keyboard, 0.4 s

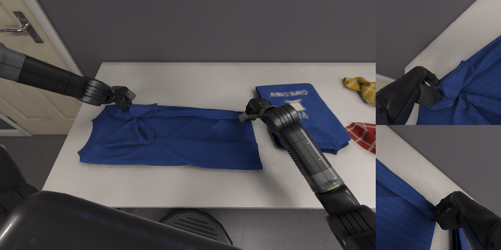R 254 570 439, 0 98 19, 1 -19 98, 0, tips 17 45 122, 22 57 126, 4 54 125, -12 50 122, -27 51 109. L -252 546 468, 0 100 0, -9 0 -100, 0, tips 16 -43 123, 21 -57 125, 4 -57 125, -12 -53 122, -27 -55 109. Base. Head 15 54. Camera 1425, 0 82 57, 100 0 0

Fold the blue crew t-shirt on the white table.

L> r25 s8 thumb -1 -1 0 middle 0 1 0 ring 0 1 0 little 0 1 0
